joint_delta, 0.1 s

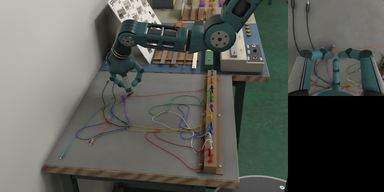R joints -1 23 74 -20 -69 -164, 537 -49 36, -18 -17 -97, -95 29 12, 13, tips 0 -15 136, 13 7 136, -13 7 136. Torso joints 734. Base. Camera 289 978 677, 16 -83 -54, -99 -16 -6

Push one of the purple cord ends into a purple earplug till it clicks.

R511510449499542505501t500500500i500501500m500501500 B500500500
